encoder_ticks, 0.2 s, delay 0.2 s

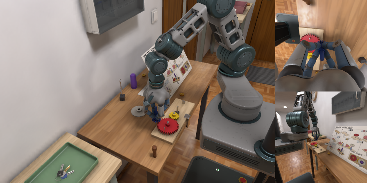R joints 63 -112 23 115 0 42 88, 372 120 868, 1 0 -100, 77 -63 0, 14, tips 0 -15 157, 17 0 157, 0 19 157, -16 0 157. Torso joints 579. Base. Camera 56 713 1500, 45 -66 -60, -85 -52 -7
2762,778,2311,3354,2052,2523,3050,14,0,-15,157,17,0,157,0,19,157,-16,0,157,579,0,0,2048

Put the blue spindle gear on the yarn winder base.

2908,754,2191,3497,2050,2506,2881,0,0,0,149,-5,0,145,0,-5,144,5,0,145,577,0,0,2048
